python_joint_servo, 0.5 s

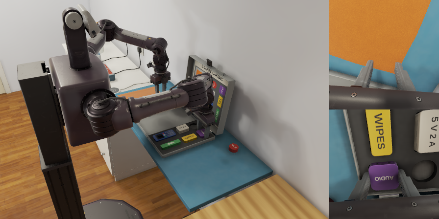R joints 99 11 -116 69 -69 16 147, 565 -65 848, 0 0 -100, -4 100 0, 51. L joints 111 51 -121 94 -75 12 57, 506 304 894, 0 0 -100, 96 27 0, 40. Torso joints 685. Base. Camera -62 -966 1700, 35 75 -55, 91 -42 0
right.servo_j([1.721, 0.185, -2.033, 1.209, -1.208, 0.286, 2.569])
right.gripper.move(0.051)
left.servo_j([1.937, 0.892, -2.110, 1.649, -1.304, 0.208, 0.994])
left.gripper.move(0.040)
torso.move(0.685)
base.move(0.000, 0.000, 0.000)

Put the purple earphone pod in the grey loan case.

right.servo_j([1.717, 0.185, -2.034, 1.207, -1.207, 0.286, 2.567])
right.gripper.move(0.061)
left.servo_j([1.937, 0.891, -2.110, 1.648, -1.304, 0.208, 0.993])
